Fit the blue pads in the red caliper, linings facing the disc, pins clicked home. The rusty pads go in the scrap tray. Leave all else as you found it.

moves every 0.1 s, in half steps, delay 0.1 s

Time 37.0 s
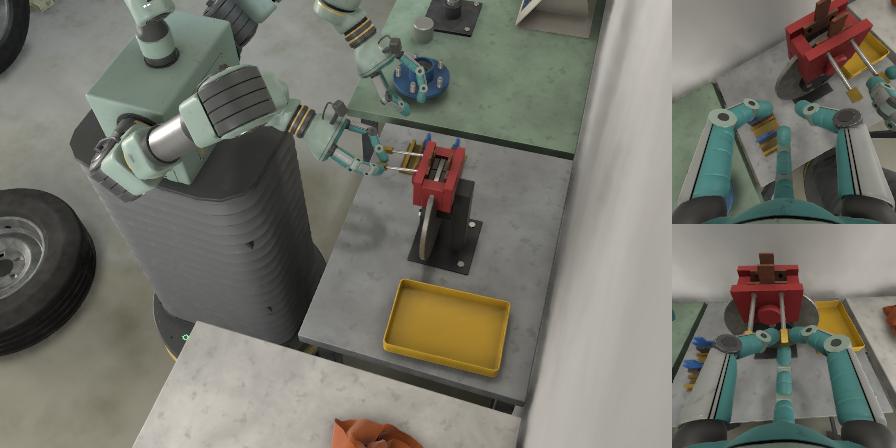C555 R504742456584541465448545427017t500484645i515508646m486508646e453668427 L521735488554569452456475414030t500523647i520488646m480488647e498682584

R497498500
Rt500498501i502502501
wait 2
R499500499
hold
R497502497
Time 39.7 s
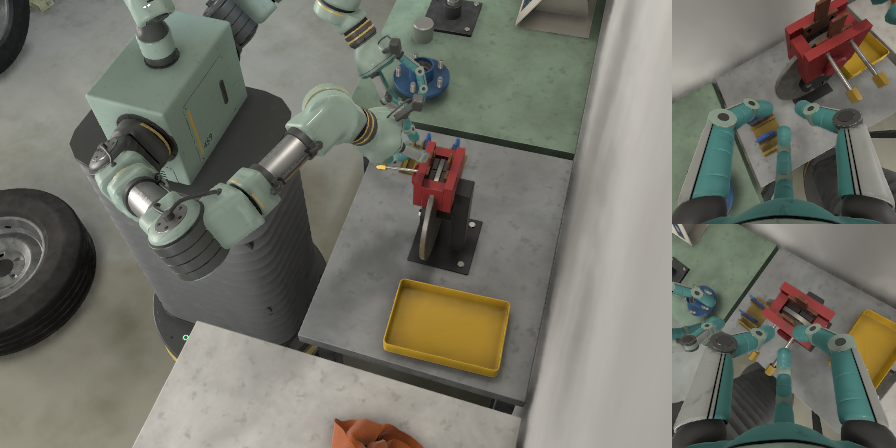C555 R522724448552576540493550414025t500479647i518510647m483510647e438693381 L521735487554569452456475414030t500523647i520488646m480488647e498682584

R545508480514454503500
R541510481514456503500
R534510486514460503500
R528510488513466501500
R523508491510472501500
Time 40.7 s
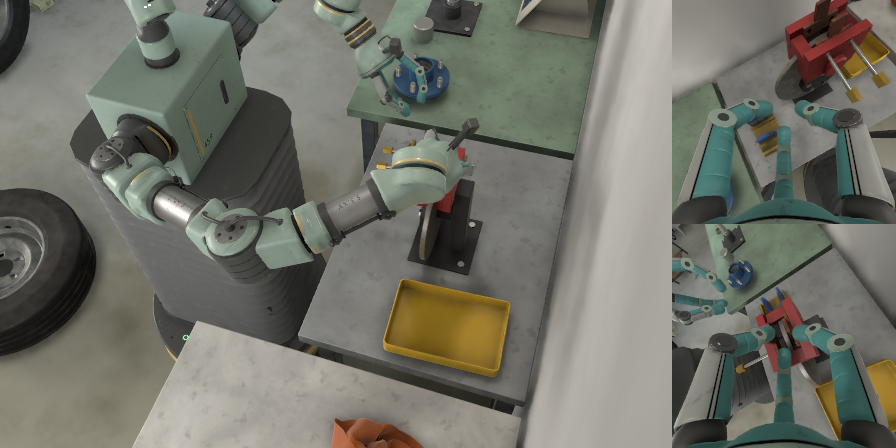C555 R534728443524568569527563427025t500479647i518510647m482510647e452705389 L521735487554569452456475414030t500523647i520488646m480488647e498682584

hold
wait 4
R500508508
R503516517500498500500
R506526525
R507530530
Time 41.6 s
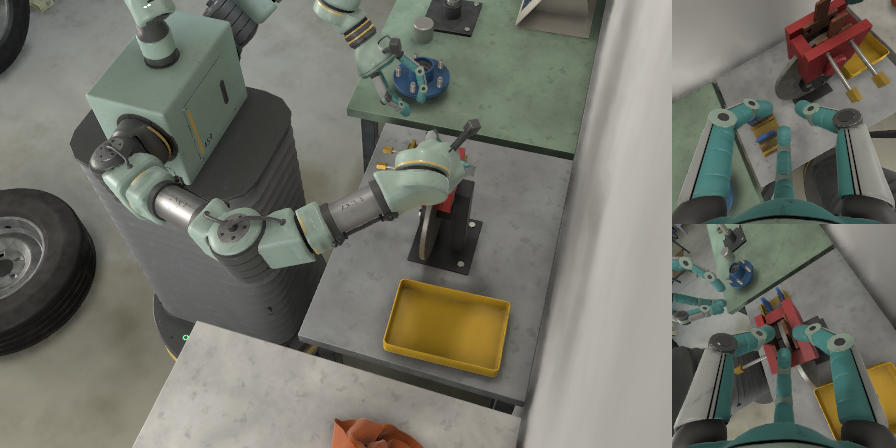C555 R534729445524568569528563428025t500479647i518510647m482510647e453706390 L521735487554569452456475414030t500523647i520488646m480488647e498682584

R506526525
R503518520
R500508511
hold
hold
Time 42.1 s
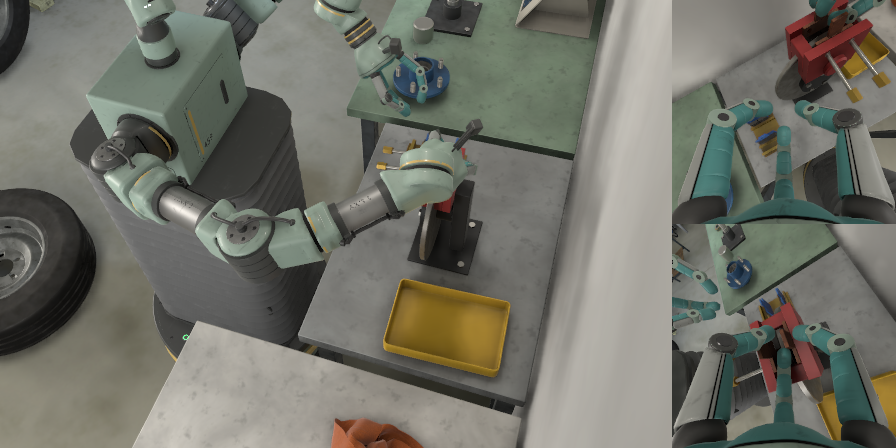C555 R536734449524568569528563428025t500479647i518510647m482510647e455709391 L521735487554569452456475414030t500523647i520488646m480488647e498682584

hold
Rt500505500i495497500m505497500
hold
Rt500505500i494497500
Rt500505500i494497500m505497500
Rt500505500i494497500m505497500
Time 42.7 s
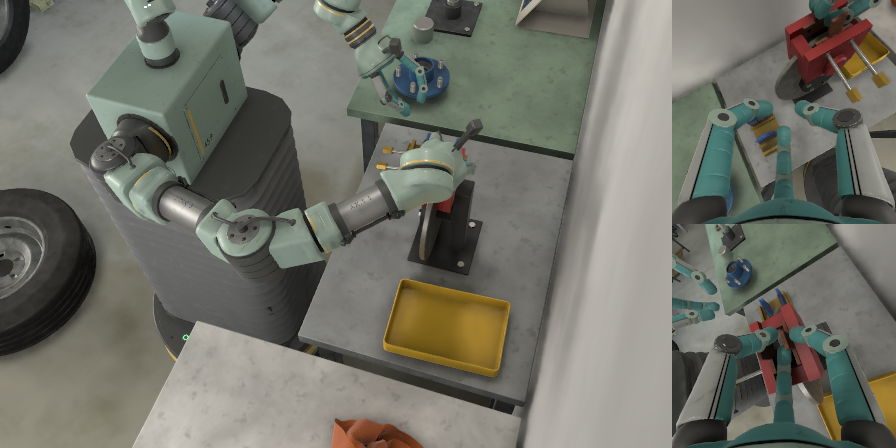C555 R536734449524568569528563428014t500484647i513507647m487508647e455709391 L521735487554569452456475414030t500523647i520488646m480488647e498682584

Rt500505500i494497499m505497500
Rt500505500i499499499m505497500
Rt500501499m506497499
Rt500502499i495498498m503499499
Rt500512493i480489488m515492489
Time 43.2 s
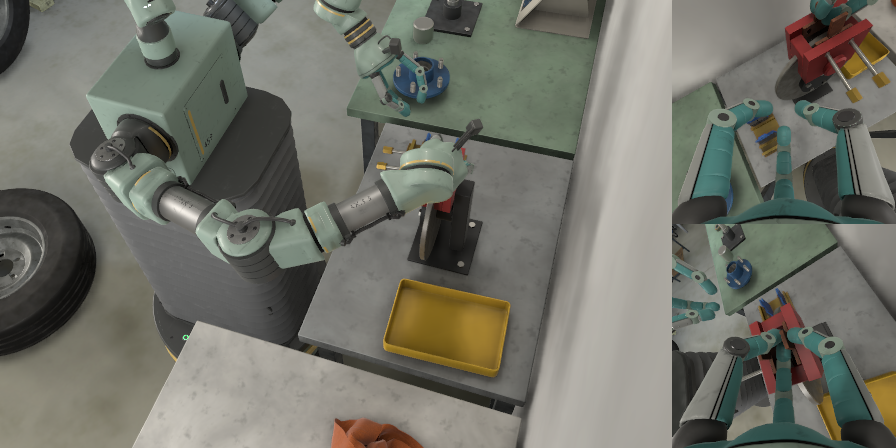C555 R536734449524568569528563428006t500490647i511506648m492504647e455709391 L521735487554569452456475414030t500523647i520488646m480488647e498682584

R497498500t500523486i468482475m527486477
Rt500529480i462478464m534482468
Rt500527481m532484470
Ri463478464m531484471
Rt500525482i463478465m532483470
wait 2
R496482499
R496464499
R496440499
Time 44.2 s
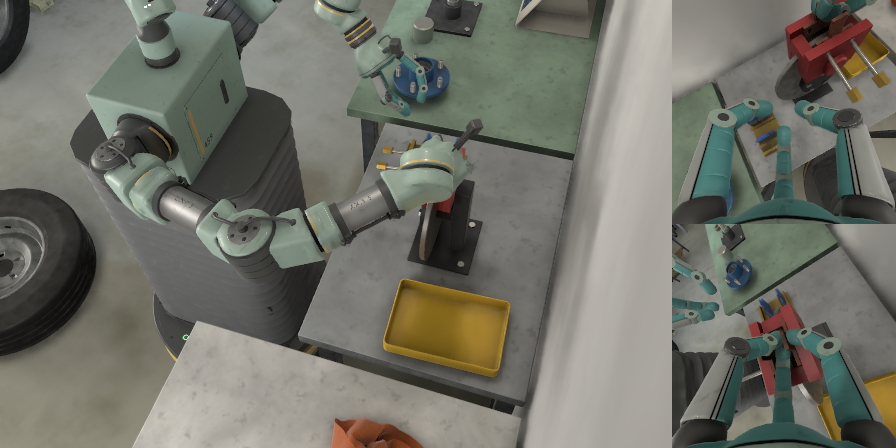C555 R536734449524569569528563428000t500493645i509506647m495502645e455708391 L521735487554569452456475414030t500523647i520488646m480488647e498682584

R494420500
R493402499
R493400490501502499500
R495414459501512499500
R498440419500522500500t500525481i464477465m532483469
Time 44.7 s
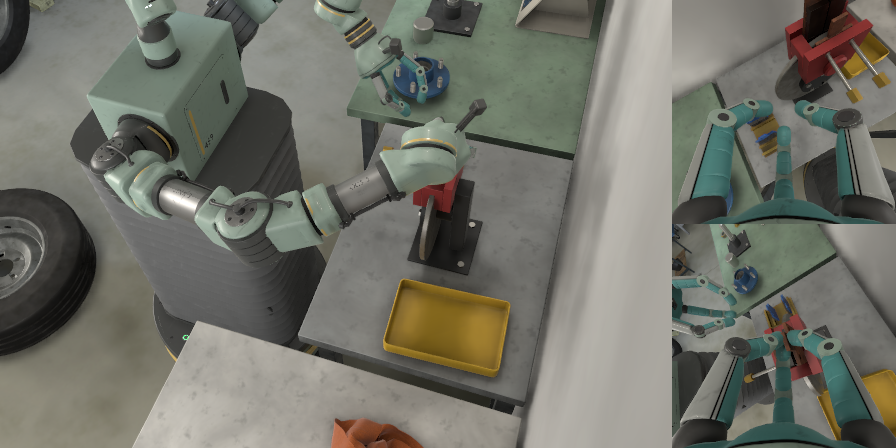C555 R536718448524568569528563428000t500493645i508507647m494501645e455698395 L521735487554569452456475414030t500523647i520488646m480488647e498682584

R502478384499532501500
R503496366500536500500
R501508359500538500500
R501516359500538500500
R500534366500536500500
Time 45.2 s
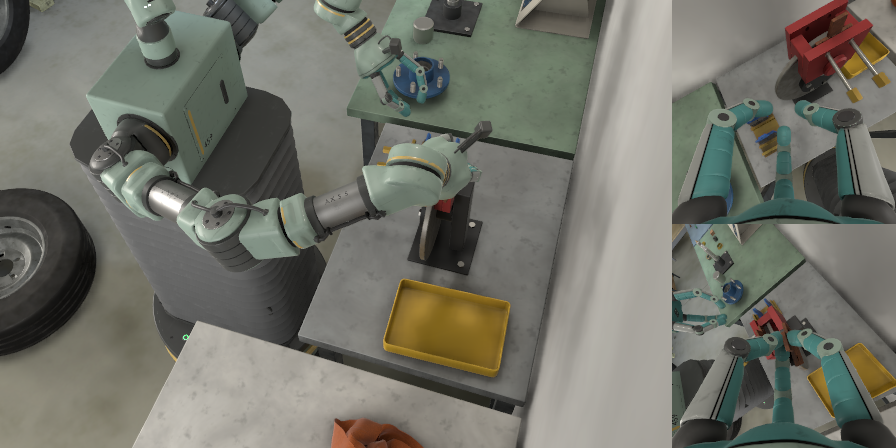C555 R537714424539568562511563423000t500493645i508507647m494501645e447698386 L521735487554569452456475414030t500523647i520488646m480488647e498682584

R500554374500534500500
R499582393499530499500e466546452
R499604412497526500500
R498622439499520501500
R498632459500514500500
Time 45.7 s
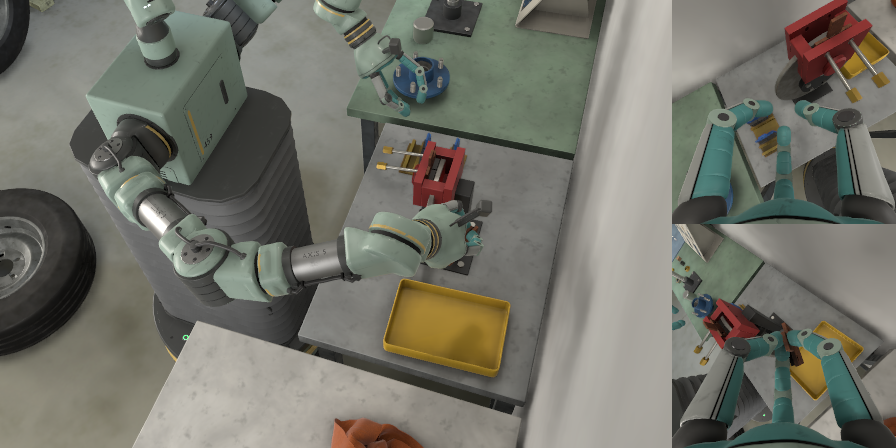C555 R538729400552568551494563423000t500493645i508507647m494501645e439708376 L521735487554569452456475414030t500523647i520488646m480488647e498682584

R497634477500508500500
R497630489500506500500
R497616494
R497602497500504500500
R497582497
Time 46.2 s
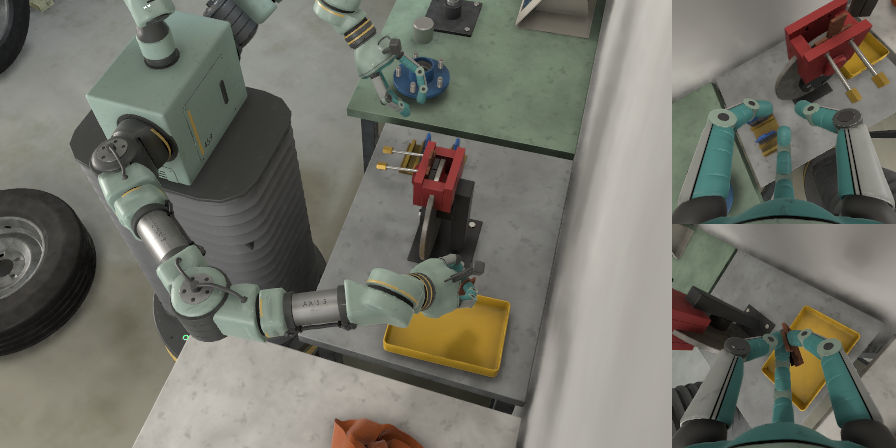C555 R538756395554569549489563423000t500493645i508507647m494501645e436722371 L521735487554569452456475414030t500523647i520488646m480488647e498682584

R497566500
R497546500
R497528503
R499512501
R497504503
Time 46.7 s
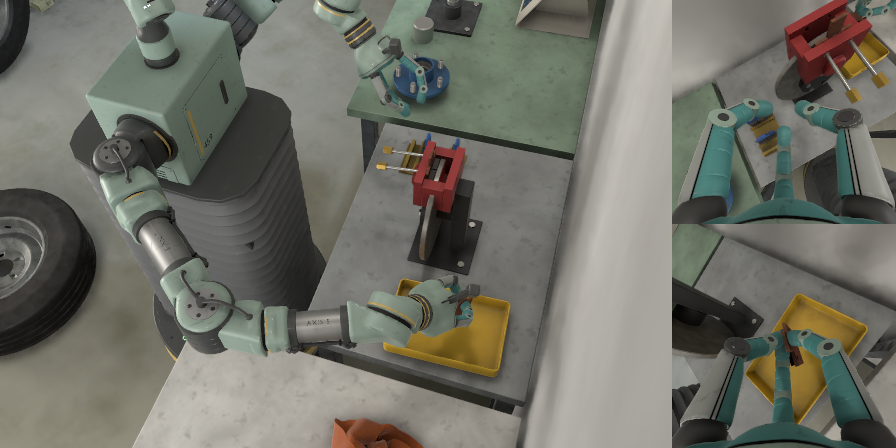C555 R538768395555568548488563423000t500493645i508507647m494501645e435728371 L521735487554569452456475414030t500523647i520488646m480488647e498682584

hold
hold
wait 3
R497494503
R499494504
hold
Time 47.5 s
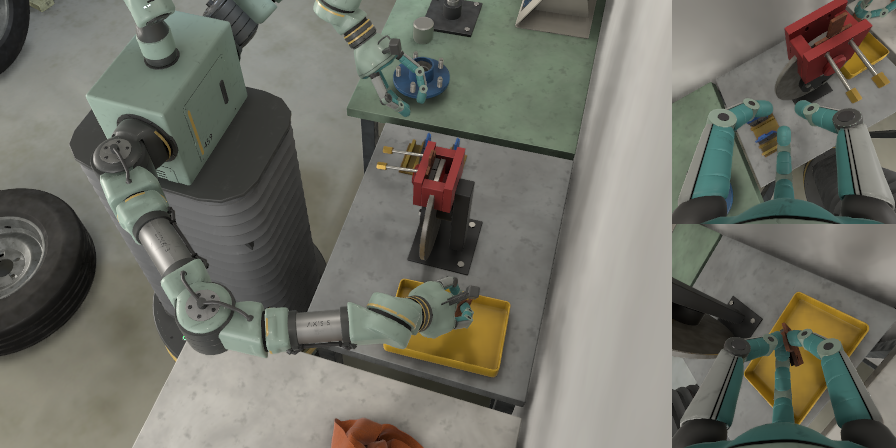C555 R538769395555568548488563423000t500493645i508507647m494501645e435728371 L521735487554569452456475414030t500523647i520488646m480488647e498682584

hold
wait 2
R497506503 Lt500499500m501501500
R497518503 L499498504500498500500t500491497i490506496m511506496
R499532501500502500500 L501498507503492500500t500497500i498501500m503502500
R497540500 L503498511503488500500t500493497i491505496m509505496
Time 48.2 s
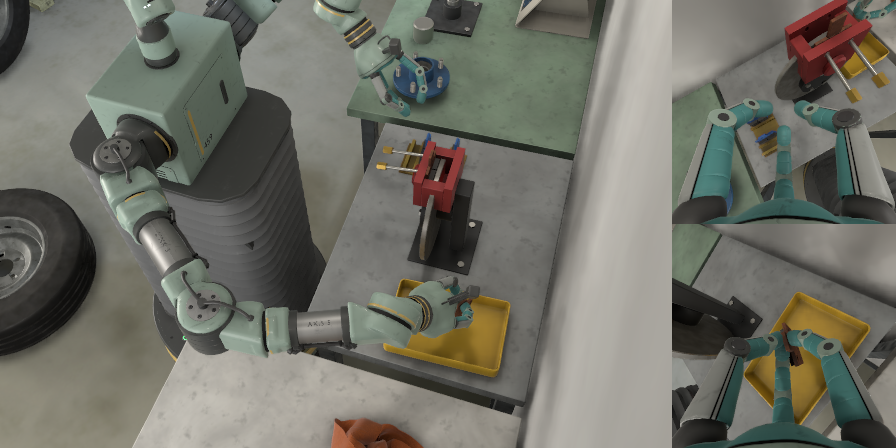C555 R539771395555568548488563423000t500493645i508507647m494501645e435730371 L521735487555569453457475413021t500519645i516490645m484491645e498682584

R497542500 L503500514504482501500t500485493i482511490m518511489
R497536500 L504500516504478501500t500498499i498501499m503502499
R497526500 L504502518506474503500t500506503i506496504m493496504
R499516501 L507502521507470501500m489493506
L507504521509468503500
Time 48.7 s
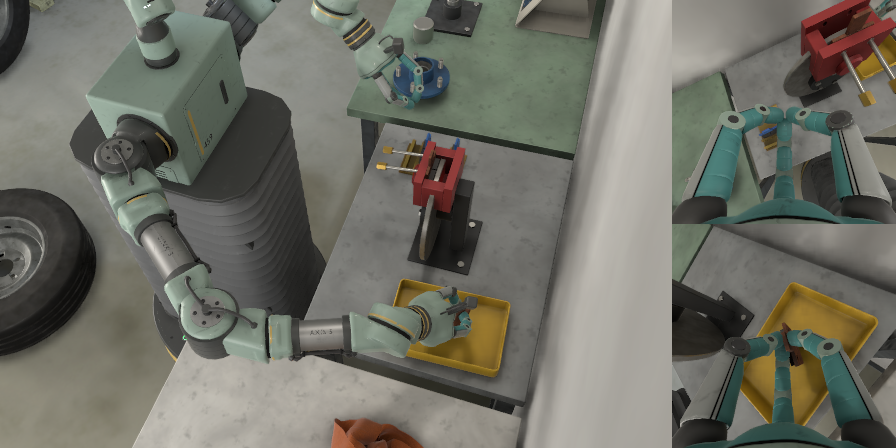C555 R539778395555568548487563424000t500493645i508507647m494501645e435734371 L522735490559571462468477408008t500514644i510494643m491495643e497679581

R497500503t500520487i472481476m526487479 L507504521507466504500
Rt500507496i489493494m510495494 L507506518507466504500
Rt500499500i501500500m499500500 L507508518506466506500
Rt500498500i502501500m498501500 L507510518507468504500
Rt500497499i502501499m498502499 L507510518506468506500
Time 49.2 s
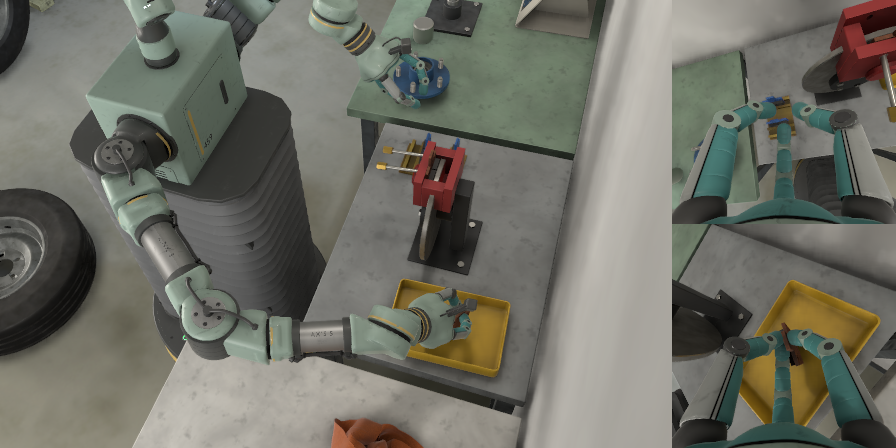C555 R539779395555568547487563424004t500491646i510508648m493502646e435734371 L524737495564575482493482402022t500519646i516490646m483491646e497674572

Rt500497499i502501499m497502499 L506510517506468506500
Rt500493501i507503499m492506501 L507510515506466506500e501488456
Rt500492501i506502499m492507501 L506514514506466506500e504490456
R496496501i505501500m494506502 L507514513503468506500e504494459
R493484499t500496501m497503501 L506514511503468506500e508500460
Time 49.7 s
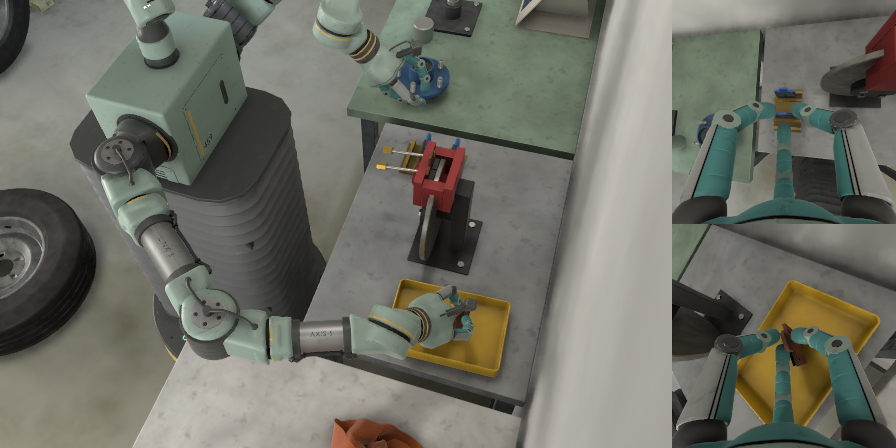C555 R539779395555568547487563424017t500484646i515510647m486506646e435734371 L526740498563577498515486402022t500519646i516490646m483491646e497672565

R489470494500500497500i500499500 L507516513503468506500
R484442496496494496500 L507516510504468507500
R482416499493486493500 L507518510503468508500
R482390510489476489500 L506518508501466507500
R485380521486468486500 L506520508501466507500
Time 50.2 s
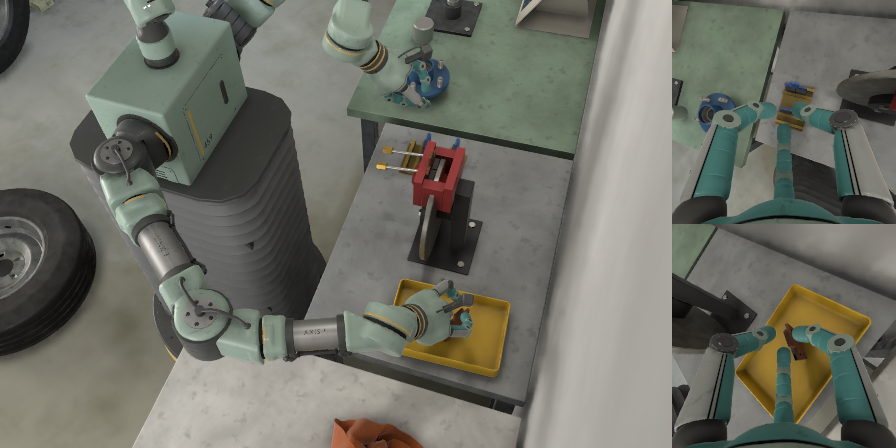C555 R536770394555568548492562422023t500480647i517510647m483509647e433728369 L528744500557581515539489409022t500519646i516490646m483491646e499672557

R488378533484462485500 L506522508501466507500
R488386538483458483500e521436518 L506522508501468507500
R488396544481458482500 L507524507499468507500
R488406547483458480500 L506524506499468507500
R488416552483458480500 L506524506499468507500
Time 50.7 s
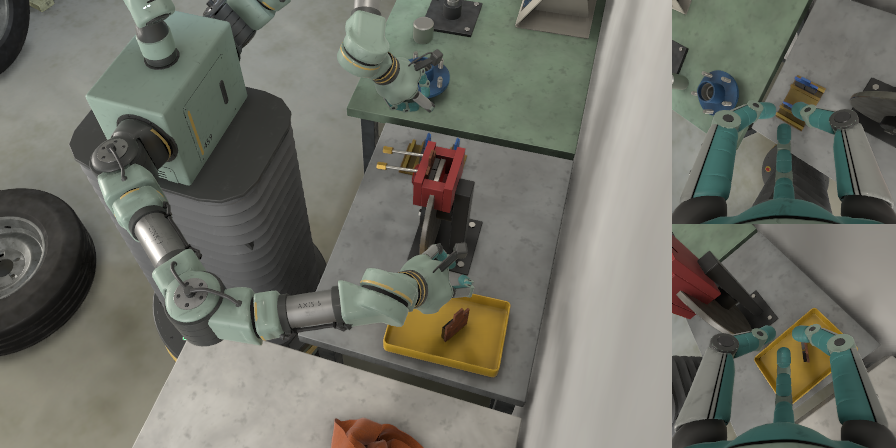C555 R534747400549568554521551417023t500480647i517510647m483509647e435716372 L529749502547583528560493421022t500519646i516490646m483491646e501675551

R489426557486458480500 L504526504499468507500
R489436560486460480500 L504528501499468507500
R489444562486460480500 L504530501499468507500
R488450567484460479500 L504530501497468506500
R488458569486458478500 L504532501497468506500
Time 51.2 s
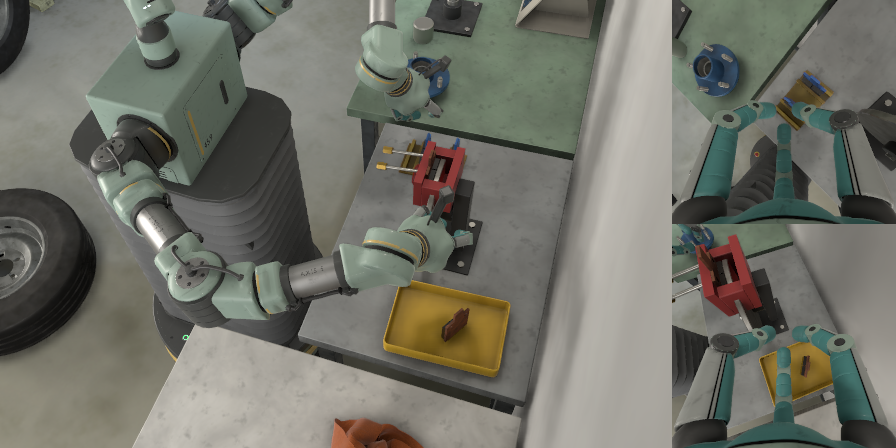C555 R532733412542568560551537423023t500480647i517510647m483509647e438709375 L530755502535586537577496437022t500519646i516490646m483491646e505681546

R489464574486458478500 L503532500497468506500
R489472574487458479500 L503532500497468506500
R489478576488458477500 L503530497496470504500
R491484578488460477500 L503528497496474504500
R491490578490460479500 L500526497496476504500
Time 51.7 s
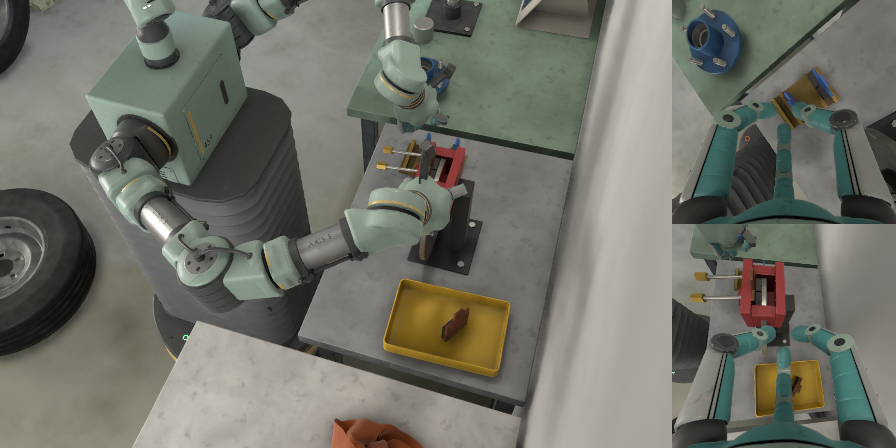C555 R530728425535568565575522437023t500480647i517510647m483509647e442707379 L531762502524588542589498454022t500519646i516490646m483491646e507686543

R491496575491464480500 L500522497496478504500
R492498568493466482500 L500520500497482503500
R494500561494472483500 L501518499497484503500
R493502550494476486500 L500514500499488501500
R493502541496482487500 L499510499499490501500
